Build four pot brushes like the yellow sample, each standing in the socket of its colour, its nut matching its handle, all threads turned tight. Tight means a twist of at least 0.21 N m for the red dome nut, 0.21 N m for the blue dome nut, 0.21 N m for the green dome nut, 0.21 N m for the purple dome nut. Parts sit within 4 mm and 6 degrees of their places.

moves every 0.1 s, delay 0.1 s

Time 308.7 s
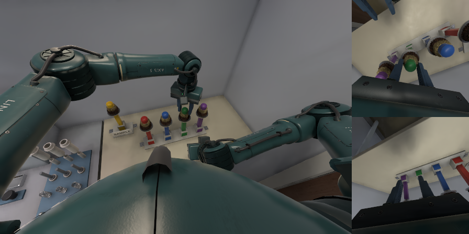C552 R523625309496583556400501491041e597569299 L511609340501600498404501529037e445540306 E494551

L500500500500444500500
L500500500500445500500
L500500500500445500500
L500500500500444500500
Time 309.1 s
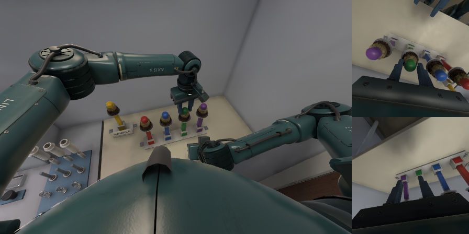C551 R523623313495583556400501490041e597567304 L510607344501600499414500450037e444537310 E494551

L500500500500445500500
L500500500500445500500
L500500500500445500500
L500500500500445500500
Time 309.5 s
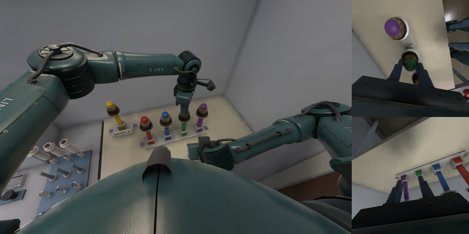C551 R523623313495583556400501490041e597567304 L510607344501600499477499403037e445537310 E494551

L500500500500444500500
L500500500500446500500e502494500
L500500500500455500500
L500500500500469500481
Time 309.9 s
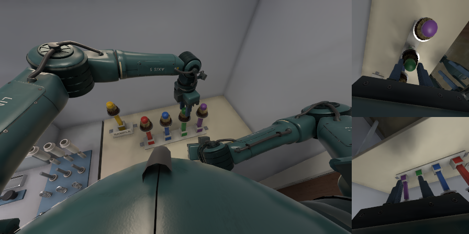C551 R523623313495583556400501490041e597567304 L510607344501600499553499415037e445536310 E494551

L500500500500495500500
L500500501500521500500
L500500500500542500500
L500500500500554500500
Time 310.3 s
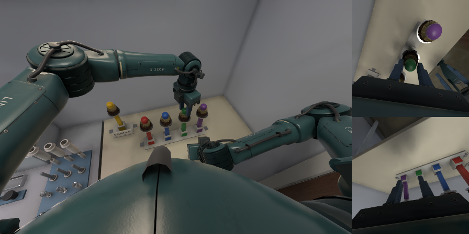C551 R523624313495583556400501490041e597567304 L510608344501600499550499413037e445535310 E494551

L500500500500559500500
L500500500500559500500
L500500500500560500500
L500500500500560500500
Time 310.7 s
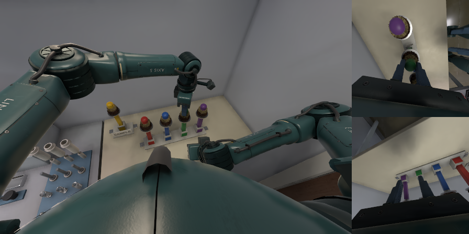C551 R523624313495583556400501490041e597567304 L510608344501600499467499405028e445537310 E494551

L500501500500560500500
L500501500500560500500
L500501500500560500500
L500501500500558500500
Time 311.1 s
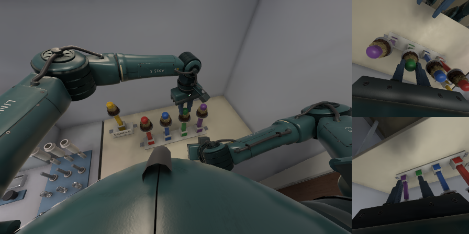C551 R523624313495583556400501490041e597567304 L510608344501600499406500465028e445538310 E494551

L500501500500549500500
L500500500500537500500
L500500500500521500500
hold
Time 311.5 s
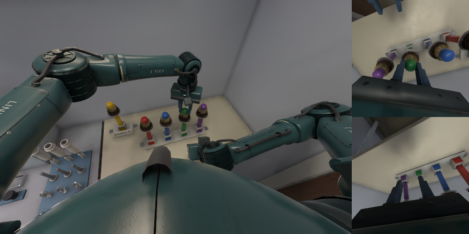C551 R523624313495583556400501490041e597567304 L510608344500600499404501529028e445539310 E494551

hold
L500500500500511500500
L500500500500523500500
L500500500500527500500
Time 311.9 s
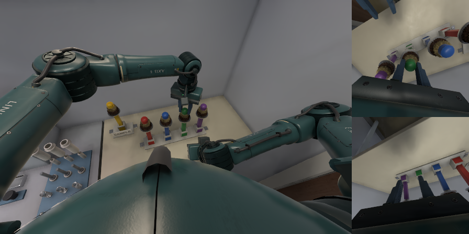C551 R523624313495583556400501490041e597567304 L510608344500600499409501541028e445539310 E494551

L500500500500525500500
L500500500500516500500
L500500500500507500500
hold
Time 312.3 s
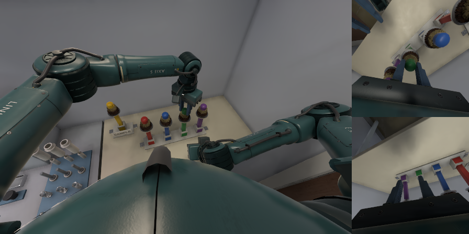C551 R523624313495583556400501490041e597567304 L510608344500600499424501565028e445539310 E494551

hold
L500500500500489500510
L500500500500475500500
L500500500500462500500
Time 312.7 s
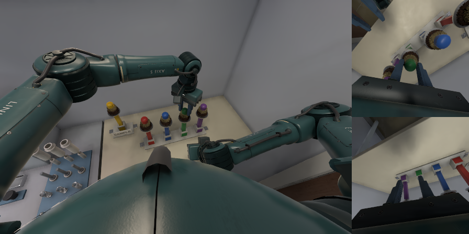C551 R523624313495583556400501490041e597567304 L510608344500600499417501556038e445539310 E494551

L500500500500454500500
L500500500500459500500
L500500500500470500480
L500500500500494500500
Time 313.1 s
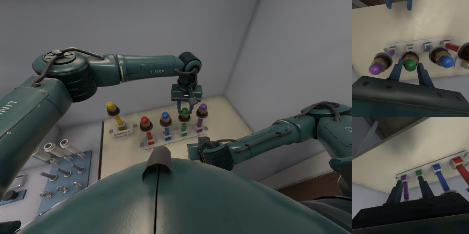C551 R523624313495583556400501490041e597567304 L510608344501600499400501501038e445539310 E494551

L500500500500516500500
L500500499500526500500
L500500499500527500500
L500500500500517500500
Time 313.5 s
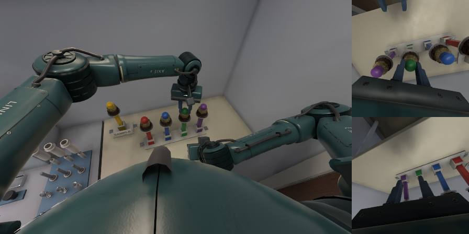C551 R523624313495583556400501490041e597567304 L510608344501600499402501520027e445539310 E494551

L500500500500507500500
hold
hold
L500500500500507500500
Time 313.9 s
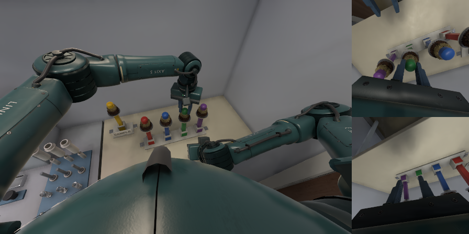C551 R523624313495583556400501490041e597567304 L510608344500600499405501530027e445539310 E494551

L500500500500513500500
L500500500500515500500
L500500500500514500500
L500500500500510500500
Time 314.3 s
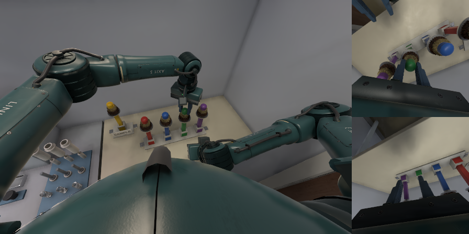C551 R523624313495583556400501490041e597567304 L510608344500600499410501544027e445539310 E494551

hold
hold
L500500500500502500515
hold
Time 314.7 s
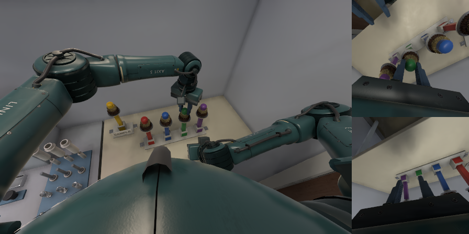C551 R523624313495583556400501490041e597567304 L510608344500600499413501548027e445539310 E494551

hold
hold
hold
hold
L500496500
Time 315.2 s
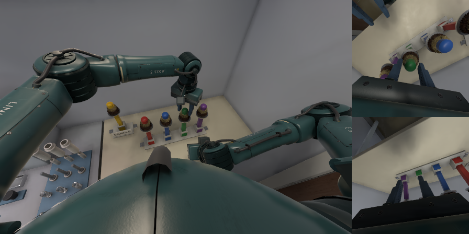C551 R523624313495583556400501490041e597567304 L510608344500600499413501550042e445539310 E494551

L500490499500499500500e498491500
L497478496500498500500
L494469492500496500500
L489472485500492500500
